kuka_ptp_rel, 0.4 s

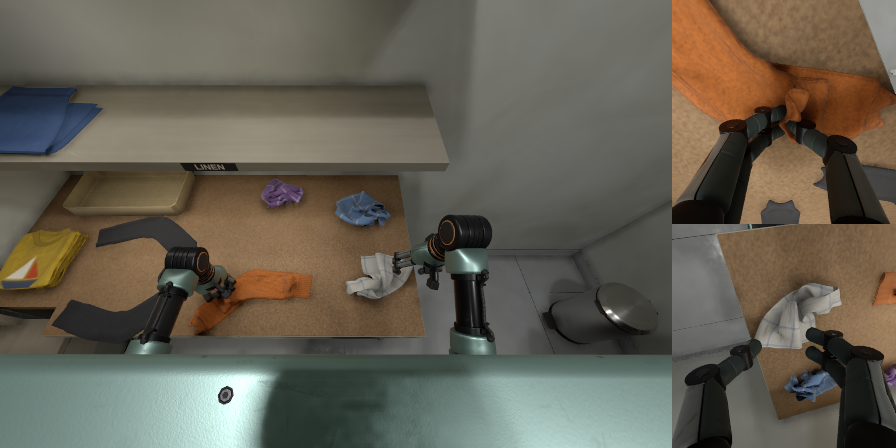R joints -7 1 122 12 -109 -80, 381 -201 972, 9 17 -98, 9 98 18, 49, tips 0 -34 146, 12 32 146, -12 32 146. L joints -10 20 96 20 -86 -39, 362 348 833, 0 0 -100, -75 66 0, 0, tips 0 10 146, 12 -4 146, -12 -4 148. Torso joints 871. Base. Head 0 58. Camera 121 1 1618, 53 0 -85, 0 -100 0

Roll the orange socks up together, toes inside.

L: PTP_REL {A1 -2.58, A2 3.03, A3 1.74, A4 2.80, A5 1.09, A6 1.03}
L: GRIP(0.3)
